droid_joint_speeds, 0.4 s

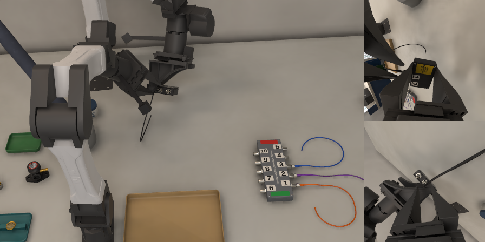R joints 81 -5 120 27 116 -48, 219 33 132, 52 48 -71, -66 -30 -68, 28. L joints 30 0 117 56 53 10, 220 84 100, -22 -56 -80, 30 74 -60, 49. Camera 226 -893 931, 4 71 -71, 99 -11 -4

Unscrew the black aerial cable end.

[-0.59, 0.25, -0.69, 0.69, -0.97, 1.54, 0.63, 0.00, 0.00, 0.00, 0.00, 0.00, 0.00, 0.48]
